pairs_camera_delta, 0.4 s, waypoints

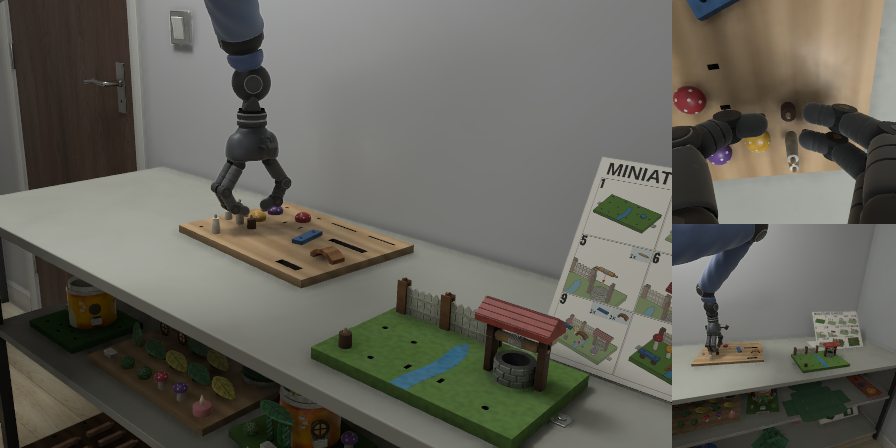R -171 -27 1482, -2 96 29, -84 14 -52, 32, tips 0 -28 159, 15 27 160, -15 27 160. Base. Camera 475, 2 -95 -30

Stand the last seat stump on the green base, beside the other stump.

position x=-1 y=+28 z=+8 rotation rx=+0.2 ry=+0.1 rz=-0.3 grip=+1 thumb thumb_x=+0 thumb_y=+0 thumb_z=+0 index index_x=+0 index_y=+0 index_z=+0 middle middle_x=+0 middle_y=+0 middle_z=+1 | base forward=+0 left=+0 turn_left=+0.0
